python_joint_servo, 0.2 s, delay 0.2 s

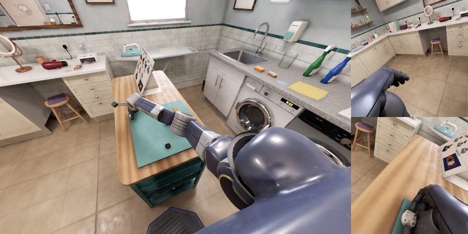R joints 4 68 -55 29 36 -48 42, 757 -105 11, 5 21 -98, 97 -23 0, 19, tips 16 20 106, 18 64 108, 7 44 74, -10 40 66, -21 39 59. L joints -37 -58 133 139 97 -90 27, 234 390 245, 35 -17 -92, -79 -58 -19, 96, tips 15 12 123, 21 -106 124, 4 -106 125, -13 -107 122, -28 -104 102. Torso joints 587. Base. Head -33 45. Camera 101 -43 591, 59 -39 -71, -55 -84 0
right.servo_j([0.078, 1.180, -0.966, 0.500, 0.627, -0.842, 0.739])
right.gripper.move(0.019)
right.move_thumb(0.016, 0.020, 0.106)
right.move_index(0.018, 0.064, 0.108)
right.move_middle(0.007, 0.044, 0.074)
right.move_ring(-0.010, 0.040, 0.066)
right.move_little(-0.021, 0.039, 0.059)
left.servo_j([-0.638, -1.011, 2.324, 2.422, 1.686, -1.564, 0.468])
left.gripper.move(0.096)
left.move_thumb(0.015, 0.012, 0.123)
left.move_index(0.021, -0.106, 0.124)
left.move_middle(0.004, -0.106, 0.125)
left.move_ring(-0.013, -0.107, 0.122)
left.move_little(-0.028, -0.104, 0.102)
torso.move(0.587)
base.move(0.000, 0.000, 0.000)
head.move(-0.580, 0.791)

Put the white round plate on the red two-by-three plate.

right.servo_j([0.079, 1.181, -0.966, 0.503, 0.626, -0.846, 0.740])
right.gripper.move(0.015)
right.move_thumb(0.016, 0.023, 0.105)
right.move_index(0.018, 0.059, 0.106)
right.move_ring(-0.010, 0.040, 0.065)
